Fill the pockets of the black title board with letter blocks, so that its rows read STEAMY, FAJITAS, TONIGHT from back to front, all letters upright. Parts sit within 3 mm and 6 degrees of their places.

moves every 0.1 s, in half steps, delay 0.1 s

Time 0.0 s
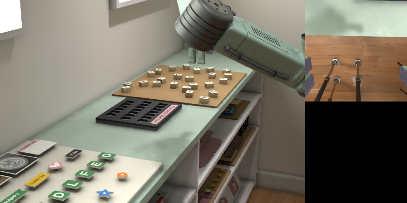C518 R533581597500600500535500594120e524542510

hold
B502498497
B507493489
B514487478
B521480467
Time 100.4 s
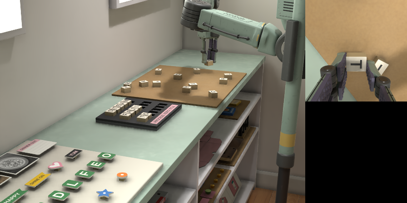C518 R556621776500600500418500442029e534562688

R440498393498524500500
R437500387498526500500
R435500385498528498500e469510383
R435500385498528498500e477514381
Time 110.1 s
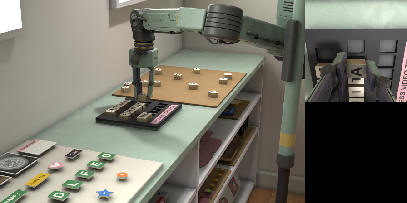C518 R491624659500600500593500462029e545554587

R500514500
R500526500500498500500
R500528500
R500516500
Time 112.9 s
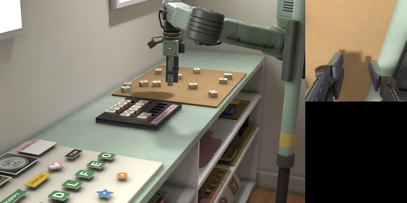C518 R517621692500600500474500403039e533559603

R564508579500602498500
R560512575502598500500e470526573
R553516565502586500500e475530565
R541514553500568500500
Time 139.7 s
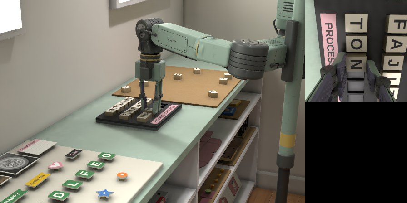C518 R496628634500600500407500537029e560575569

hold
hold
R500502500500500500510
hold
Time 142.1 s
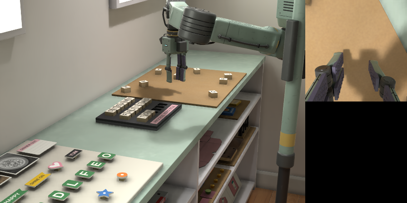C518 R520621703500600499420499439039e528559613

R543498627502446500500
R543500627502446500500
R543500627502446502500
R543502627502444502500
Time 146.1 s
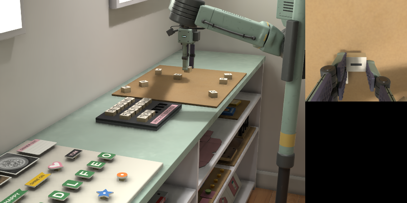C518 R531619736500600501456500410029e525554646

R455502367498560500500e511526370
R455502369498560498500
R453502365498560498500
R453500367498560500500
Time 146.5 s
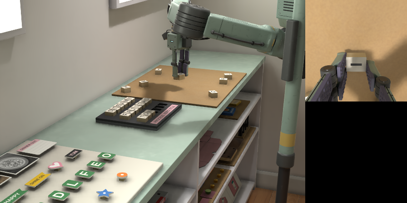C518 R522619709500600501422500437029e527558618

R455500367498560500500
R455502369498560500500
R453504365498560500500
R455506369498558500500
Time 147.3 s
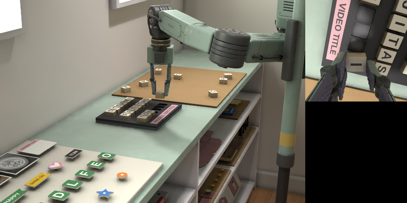C518 R504621654500600501401500517029e550570577

R479512442498526500500
R487508466500516500500
R492504484
R498502496
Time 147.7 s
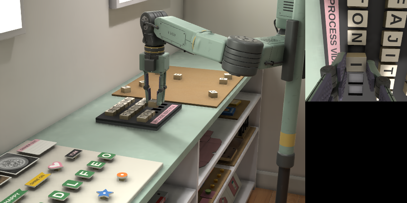C518 R499623641500600500407500537029e556573572

hold
hold
R500512500
R498526500
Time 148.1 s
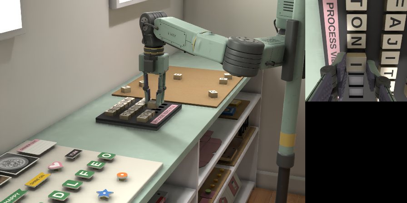C518 R499624640500600500407500537029e557573571

R500526500
R500516500
R500512500
R500512500
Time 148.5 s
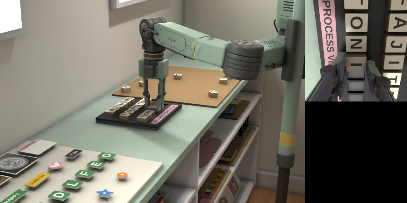C518 R499628640500600500407500537029e557575571

hold
hold
R500502500500500500510
hold
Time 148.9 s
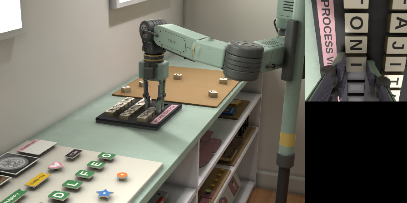C518 R499629640500600500407500537029e557576571

hold
hold
R500496500
R500484500
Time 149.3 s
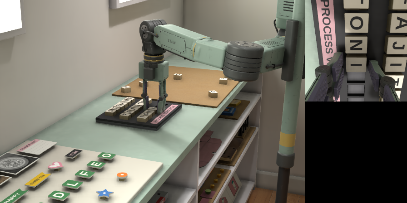C518 R499630640500600500407500537039e557576571

R502472500
R510466508500504500500
R522468518500510500500
R541474537500520500500
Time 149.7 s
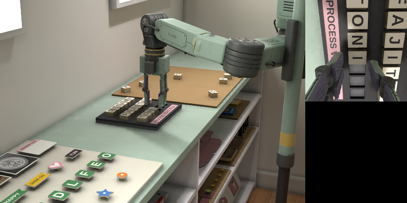C518 R500624641500600500408500539039e557574571

R561480553500530500500
R576490570500538500500e482500516
R588496578500542500500e473502523
R592500580500542498500e465502531
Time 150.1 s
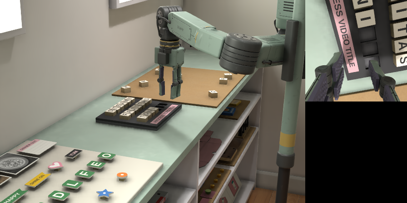C518 R514621653499600500419499559039e555572573

R596500582500544498500
R596504584500544498500
R592506582500544498500
R590510580500542498500
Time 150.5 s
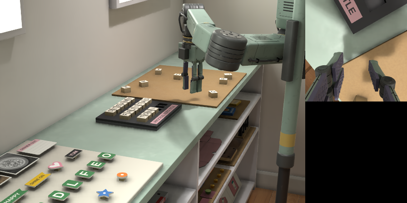C518 R533621671499600499441500581039e547571581

R588512578502542498500
R573514564502534498500
R559514551502528498500
R541512537502520500500
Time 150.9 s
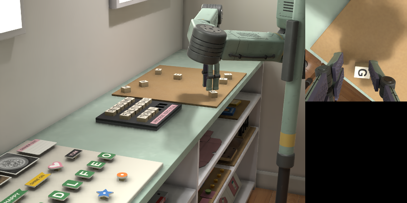C518 R550623685500600499465500594039e535570595

R526508523502512500500
R512504510
hold
hold
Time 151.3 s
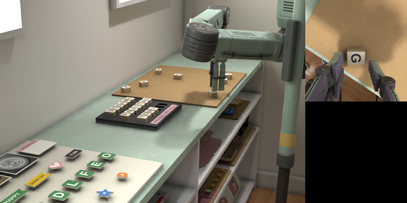C518 R555625690499600500473500596039e531570602

hold
R498514500
R498528500
R500528500
R500518500500500500461
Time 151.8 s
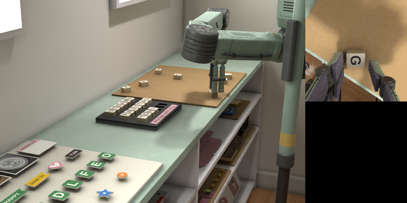C518 R554628690500600500472500596039e531572602

hold
hold
hold
hold
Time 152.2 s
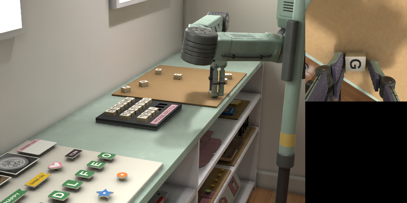C518 R555630690500600500472500596039e531573602

hold
hold
hold
hold
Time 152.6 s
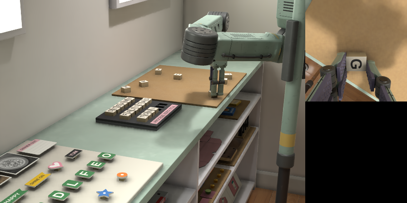C518 R554630690500600500472500596030e531573602

hold
R500498500
R500482500
R498464498
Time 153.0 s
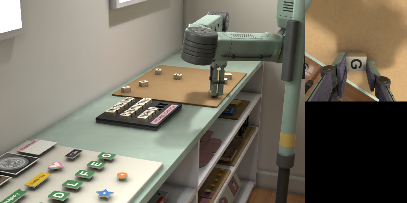C518 R555630689500600500472500596029e531573602

R490456492500494500500
R476460481500488498500
R451470461498476498500
R427480442498464500500
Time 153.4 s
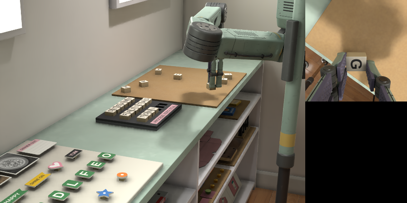C518 R551621687500600500467500594029e533569599

R410490428500454500500
R398496420500450502500
R394502416500448502500
R390506414498446502500
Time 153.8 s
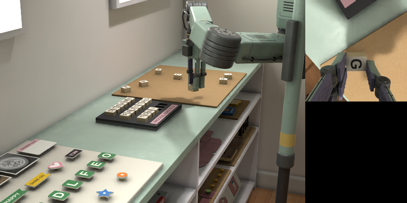C518 R532619672501600501438500579029e543570584

R394510416498448502500
R402514422498452502500
R415516432498458502500
R431516444498466502500
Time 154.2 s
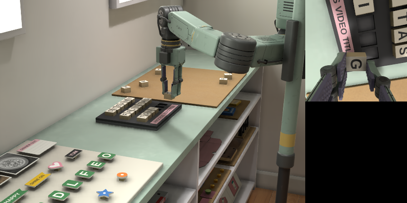C518 R511621654501600500414500551029e552572575

R453512465500478502500
R470506479500486502500
R486502492
hold
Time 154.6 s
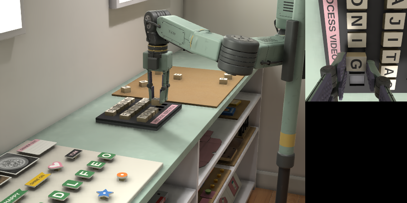C518 R502623647500600500407500538029e554573574

hold
R502500500500500500500
R500502500
R500514502
R500526502500498500500
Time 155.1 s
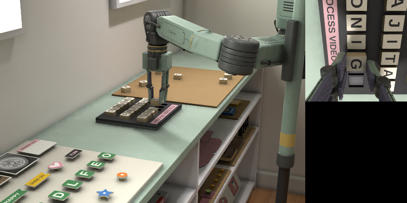C518 R502624647500600500407500538029e554573574

R502524502
R502516500
R500512500
R500512500
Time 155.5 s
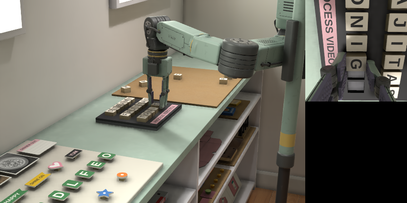C518 R502628647500600500407500537029e554575574

hold
hold
hold
R500500500500500500510
hold
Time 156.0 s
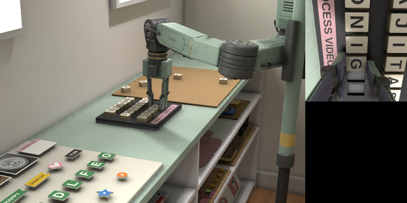C518 R502629647500600500407500537029e554576574

hold
hold
hold
hold
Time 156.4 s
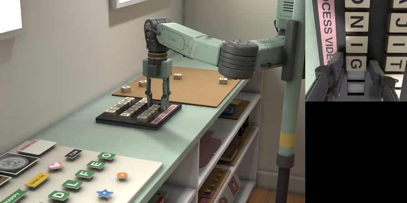C518 R502629647500600500407500537039e554576574

R500492500
R500480500
R498468506500506500500
R494466514500516500500
R483468532500534500500
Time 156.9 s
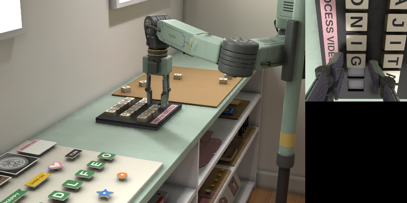C518 R502626648500600500407500538039e554574574

R475476551500556502500
R466486571500576502500
R460496583500592504500
R456500593500602504500
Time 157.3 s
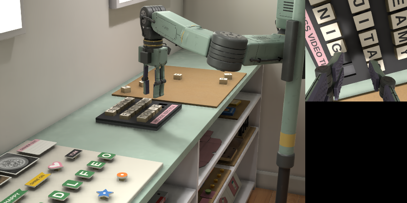C518 R497621657499600500427499569039e546572581

R454500595500604506500
R454500595500602506500
R454504595498604508500
R456508591498600508500
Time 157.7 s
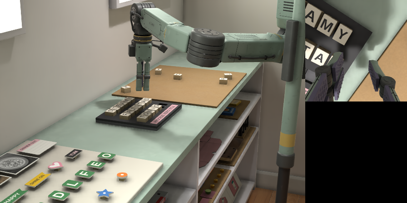C518 R487620677497600502493498600039e533573598

R458512591498600508500
R462514579496588506500
R469516565496574506500
R475514547498554506500
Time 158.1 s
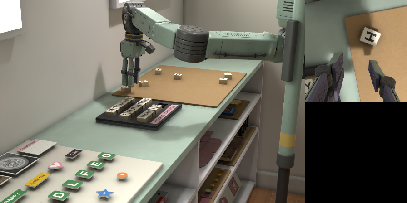C518 R479623695495600502559501581039e525573615

R483510532500534504500
R492506518500518504500
R496502506
hold
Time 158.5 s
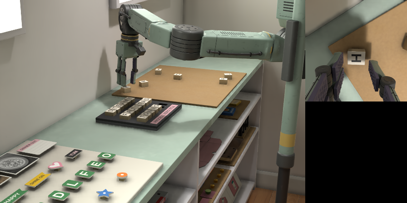C518 R475625703493600503579504561039e523574623

R500500500500500500500
R500500500
hold
R500508498
R500524498
R498530500
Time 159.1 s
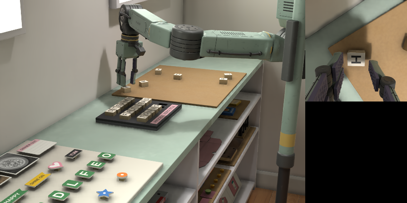C518 R475625703492600503580505560039e523574623

R498524502
R500512500502502500461
hold
R500500500500500500500
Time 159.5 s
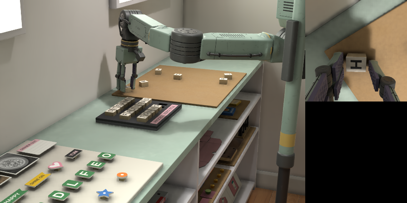C518 R475630703492600503580504560038e523577622

hold
R500500500
hold
hold
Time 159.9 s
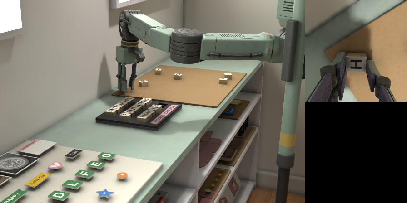C518 R475630703492600503580504560029e523577622

hold
R500490500
R500472500
R502458496500494500500e502484498
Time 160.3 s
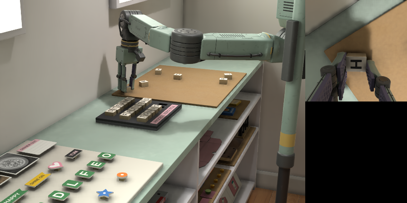C518 R475630703492600503580504560029e523576622

R508456488500484500500e502484494
R517466472500466498500
R527474453500444496500
R537484437502424494500
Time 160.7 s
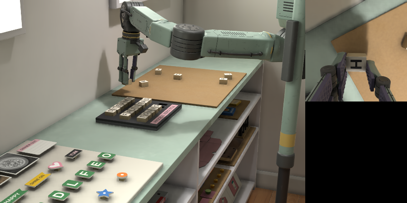C518 R476621700492600502572504569029e524573620

R546492425502408494500
R548500419500400494500
R550502417498398494500
R550502417498398496500
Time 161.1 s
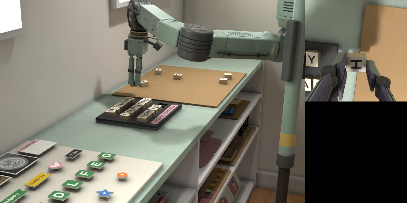C518 R485619686494600500518501598029e529571606

R550504419498398498500
R548508419496398498500
R548512421496400498500e543502439
R544514429496410500500
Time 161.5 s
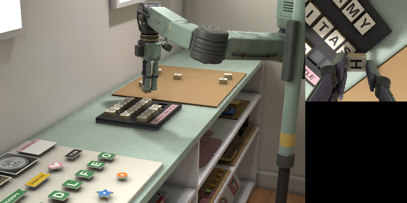C518 R495620669497600495448503585029e538569591

R537516441496426500500
R525514457496446500500
R517510470498464500500
R508504484498480500500
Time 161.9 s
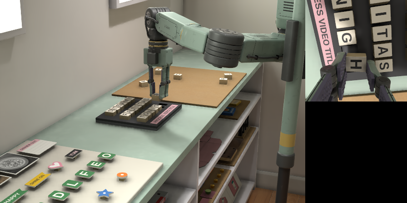C518 R503623656500600493411504546029e546570582

R504502494
hold
R500500500500500500500
hold
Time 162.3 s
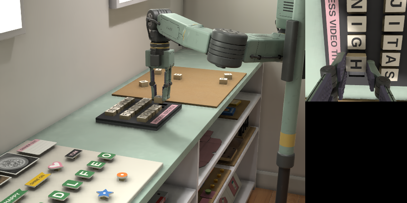C518 R504624654501600492407504538029e547570580

R500508500
R500522500500498500500
R500526500
R500522500
R500514500
